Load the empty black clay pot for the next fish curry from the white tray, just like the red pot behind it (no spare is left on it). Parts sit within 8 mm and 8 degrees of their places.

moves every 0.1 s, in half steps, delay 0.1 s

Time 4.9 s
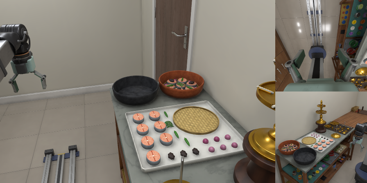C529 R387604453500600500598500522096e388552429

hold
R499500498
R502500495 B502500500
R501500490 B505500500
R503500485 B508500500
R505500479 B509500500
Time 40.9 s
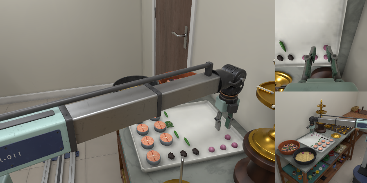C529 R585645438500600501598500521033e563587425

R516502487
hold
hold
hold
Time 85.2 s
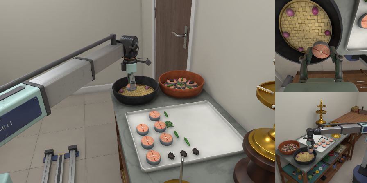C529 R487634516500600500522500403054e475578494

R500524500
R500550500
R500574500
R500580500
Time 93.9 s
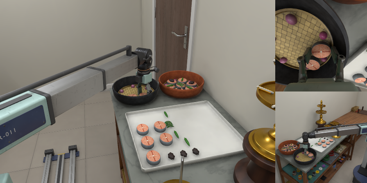C529 R503651520500600499568499426061e491592498

R500416491
R498420467
R497438436500500500506
R495462398
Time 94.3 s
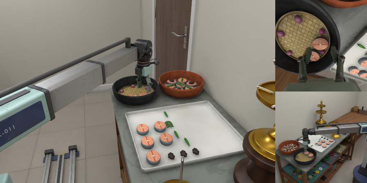C529 R503637517500600500568499426061e490579494

R493482374
R493496361
R493506356
R491516357
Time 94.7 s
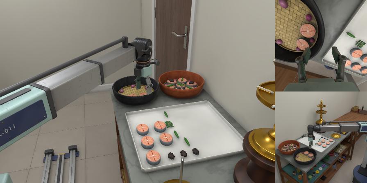C529 R502634500500600500568500426067e489577479

R492526359
R491536362
R492544363500500500500
R493546370
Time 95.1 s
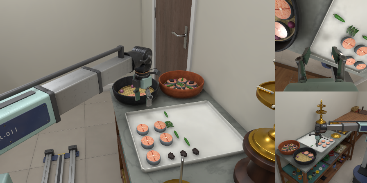C529 R501639473500600500568500427067e485582451

R494544378
R495536403
R497528427
R498516458
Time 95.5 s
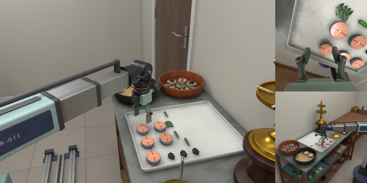C529 R500646454500600500568500427067e483588434

hold
hold
hold
hold
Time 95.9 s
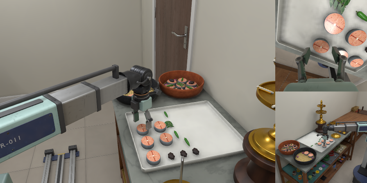C529 R500647450500600500568500427067e483588431

R500514500
R500528500
R500536500
R501532502
R501522502
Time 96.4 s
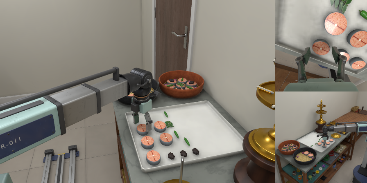C529 R500651450500600500568500427067e483593432

R500514500
R500508500
hold
hold
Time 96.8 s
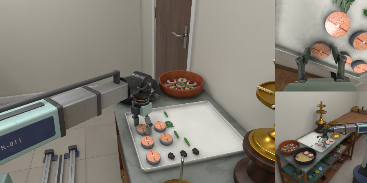C529 R500654450500600500568500427067e483594432

R500500500500500500486
hold
hold
hold
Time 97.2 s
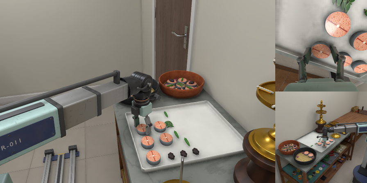C529 R500654450500600500568500426057e483594432

hold
hold
hold
R500502500500500500497
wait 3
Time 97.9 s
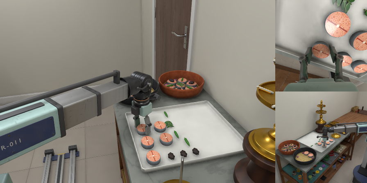C529 R500654450501600500568500426054e483594432

hold
R500480500
R499458503500502500500
R493434520500506500500
R485424544500512500500
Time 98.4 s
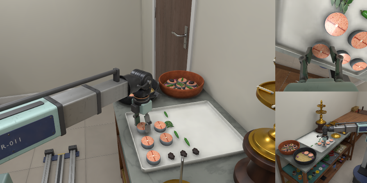C529 R500650451500600500567500426054e483592432

R476428581500530500500
R468440608500548500500
R460452628500566500500
R457462635500580500500
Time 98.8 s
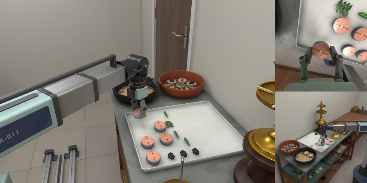C529 R496638464501600500553500415054e481582441

R456468637501586502500
R455478640501590502500
R456486642503590501500
R453492641502590499500
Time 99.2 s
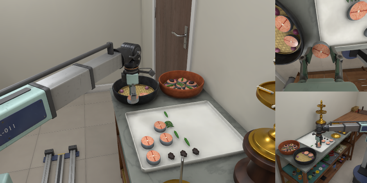C529 R487633490500600500501500400054e475577468

R455498640502590499500
R455502640500590500500
R458506636501586502500
R460506628501580502500
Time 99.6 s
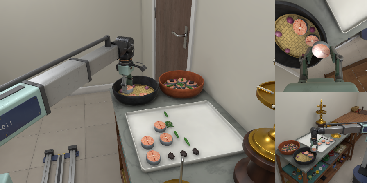C529 R481633510500600499457500410054e470576485

R467506604502564499500
R475504577502544499500
R485502544500526500500
R493500520
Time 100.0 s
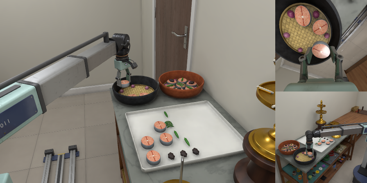C529 R476634527500600500429500430054e466577503

hold
hold
hold
R501524497
R501550497
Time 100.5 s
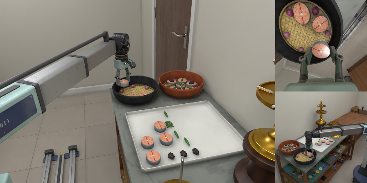C529 R475634528500600500426500432054e465577505

R499574498
R500580500
R500566500
R500550500
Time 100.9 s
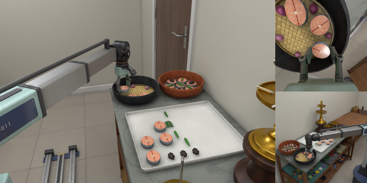C529 R475645528500600499426500432054e465586505

R500532500
R500520500
hold
R500504500502500499505
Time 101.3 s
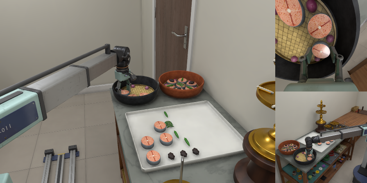C529 R475651528500600500427500432054e465593505

hold
hold
hold
hold
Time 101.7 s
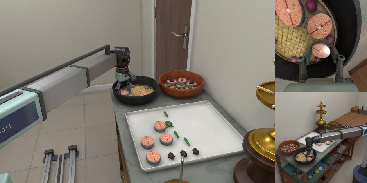C529 R475651528500600500426500432059e465593505

hold
R500482500
R500462500
R500434500
R502420495
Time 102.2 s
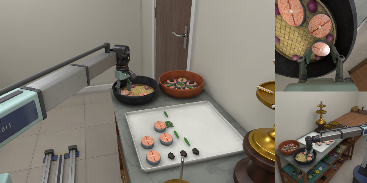C529 R475648528500600500426500432059e465591505

R514422479500498500500
R525438454498496501505
R544460426498492501500
R557478403500490500500
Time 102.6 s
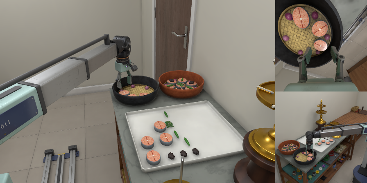C529 R479635522500600500428500431061e468578499

R567490389500486500500
R570496385500484500500
R572498384500484500500
R570502385500484500500
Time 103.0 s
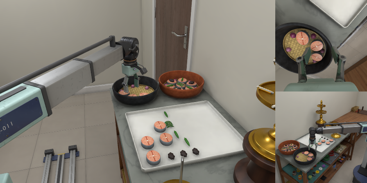C529 R488634506500600500433500426064e475577486

R569506383500484500500
R569512383499484498500
R570520385499484498500
R569528388499482498500
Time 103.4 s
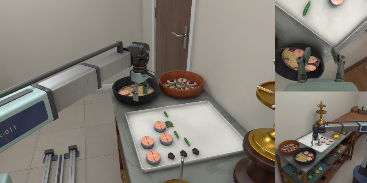C529 R500635487500600500440500420064e485578468

R567538389498482501500
R566542390498484501500
R562544396500486500500
R558540405500486500500
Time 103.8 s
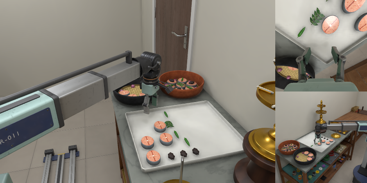C529 R511641468500600500448500414064e494583451

R547534423
R533524444499492498500
R519514467499496498500
hold
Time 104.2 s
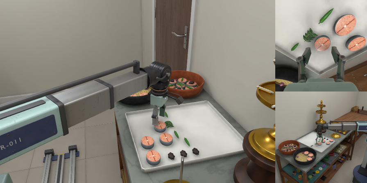C529 R519646456500600500454500411064e501588439

hold
hold
hold
R500514500
R501528502
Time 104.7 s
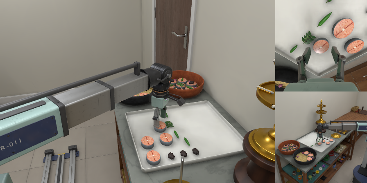C529 R519647455500600500454500411064e502589437

R501536502
R500532500
R500522500
R500514500
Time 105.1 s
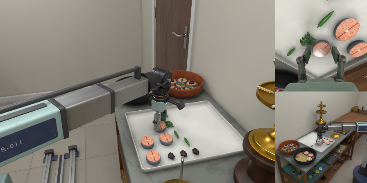C529 R519652455500600500454500411064e502593437

hold
hold
hold
R500500500500500500487
hold
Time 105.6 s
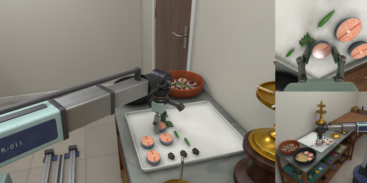C529 R519654455500600500454500411064e502594437

hold
hold
hold
hold
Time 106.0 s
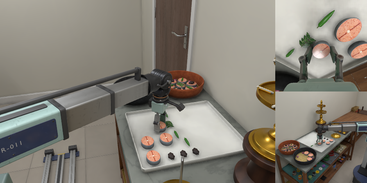C529 R519653455500600500454500411055e502594437

hold
R500502500500500500497
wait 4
R500480500
R499458503
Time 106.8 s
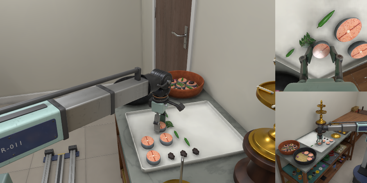C529 R519653455500600500454500411053e502594437

R498434522500496500500
R493422547500488500500
R488428584500470500500
R486440612500452500500
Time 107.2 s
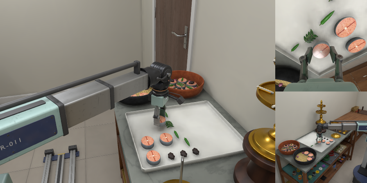C529 R519645458500600500456500410053e501587440

R483452632500432500500
R483462641500420500500
R480468645498412501500
R481476646500410500500
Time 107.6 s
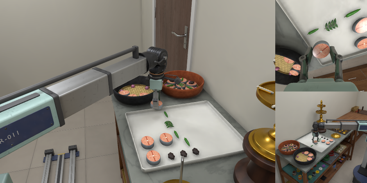C529 R516635480500600500494500400053e500578464

R482484648500410500500
R481492646500410500500
R481500646500410500500
R481504646500410500500
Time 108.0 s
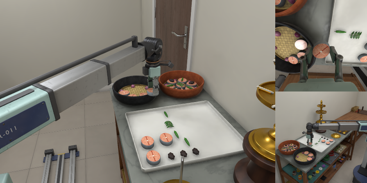C529 R513633502500600500538499408053e499576481

R481506642501414502500
R484506634501420502500
R485504608501436502500
R489504581500456500500
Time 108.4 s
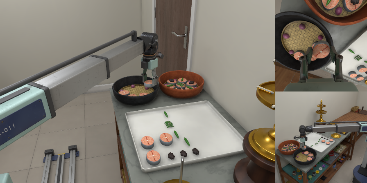C529 R510633525500600500578500437053e497577504

R492502545502476499500
hold
R500500504
hold
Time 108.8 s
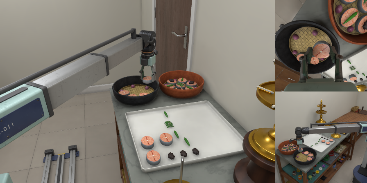C529 R509634536500600500589500454053e496577514

R500500500500500500500
hold
R500512500
R500536500
R500560500
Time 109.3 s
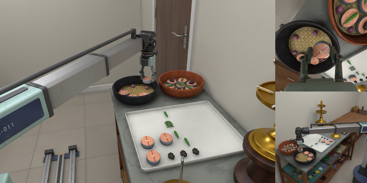C529 R509635536500600500589500454053e496577514

R500578500
R500574500
R500560500
R500542500
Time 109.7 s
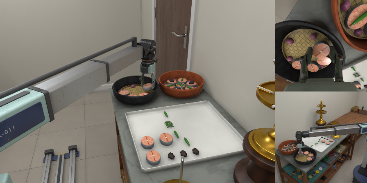C529 R509647536500600500589500454053e496587514

R500524500
R500514500
hold
R500504500500500500504
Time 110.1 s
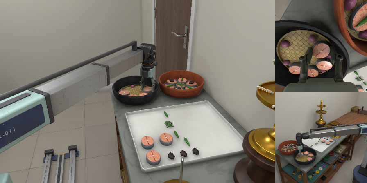C529 R509651536500600500589500454053e496592514

R500500500
hold
hold
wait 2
R500482500
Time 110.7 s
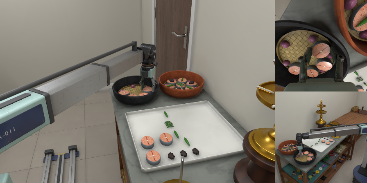C529 R509651536500600500589500454057e496593514

R500460500
R499432498
R501416493
R505420468
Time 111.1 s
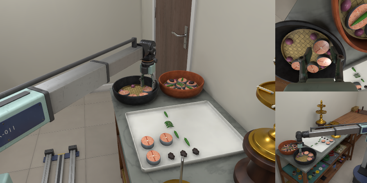C529 R509644536500600500589500454057e496588514

R510438438500502500507
R514462404
R517482380500504500500
R518494365500506500500
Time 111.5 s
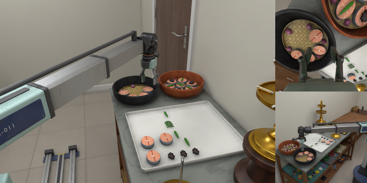C529 R511634525500600500589500454063e497578506

R520498360500508500500
R520500360500508500500
R521504362498508501500
R521510362498508501500
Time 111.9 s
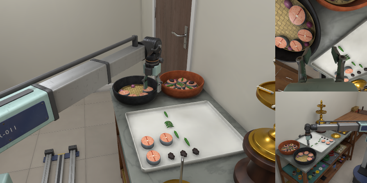C529 R514634502500600501587500450064e499577484

R523516361498508501500
R521522362500508500500
R521526362500508500500
R519530363499508498500
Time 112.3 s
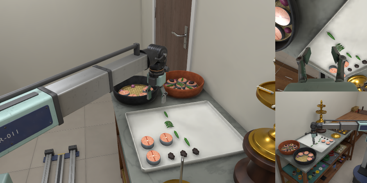C529 R517637479500600500584500446064e501579463

R519530363499508498500
R519530363499508498500
R520530364500508500500
R520530369498508501500
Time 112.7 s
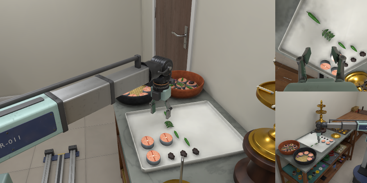C529 R521642456501600500582500442064e503583441

R519528379498506501500
R515522401
R510516426
R505510459500502500500
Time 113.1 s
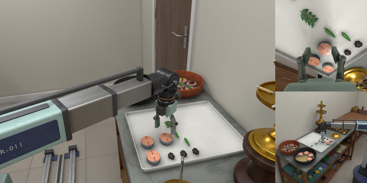C529 R524646437500600500580500440064e504587422

hold
hold
hold
R502514499
R501528497
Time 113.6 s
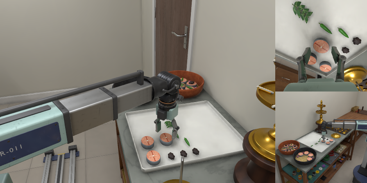C529 R524647434500600500579500439064e505588418

R501536497
R500532500
R500522500
R500516500
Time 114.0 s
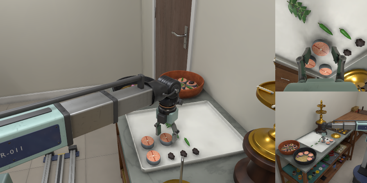C529 R524652433500600500579500439064e505593418

hold
R500504500
hold
R500500500500500500487
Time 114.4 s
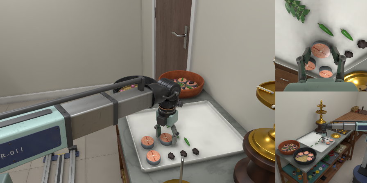C529 R524654433500600500579500439064e505594418

hold
hold
hold
hold
hold
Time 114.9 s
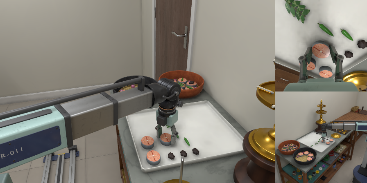C529 R524654433500600500579500439055e505594417

hold
R500500500500500500497
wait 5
R500482500
R499462503
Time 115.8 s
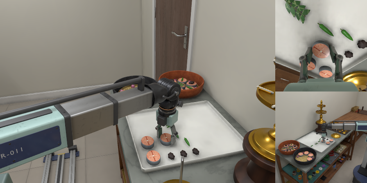C529 R524654433500600500579500439053e505594417

R494440514500502500500
R487432534500508500500
R474436566500520500500
R463450595500534500500
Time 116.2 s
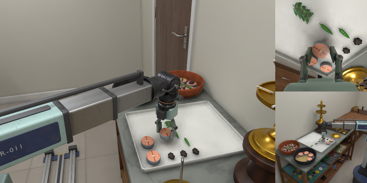C529 R523646435500600500578500438053e504587419

R454462613500552500500
R450472622500568500500
R450474627500582500500
R450476627500592500500
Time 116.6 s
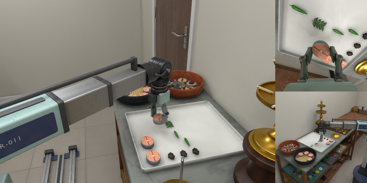C529 R517638452500600500560500420053e499581434

R450478627500598500500
R449480625500600500500
R450482627502600499500
R450484627502600499500
